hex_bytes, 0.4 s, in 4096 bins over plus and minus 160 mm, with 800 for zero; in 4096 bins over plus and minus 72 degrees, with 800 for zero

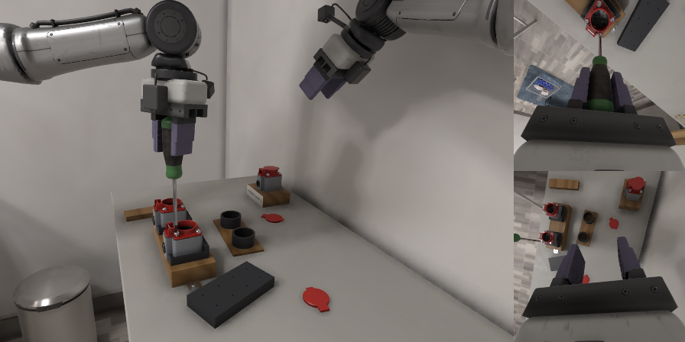R 121 27 643, -48 74 47, 70 -1 72, 50. L -131 122 507, -4 100 -7, 85 0 -53, 29. Base. Camera 372, 1 30 95, 100 -4 0

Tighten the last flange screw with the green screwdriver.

8008008008008008007858107E880186A7FFDB9FFF800800800
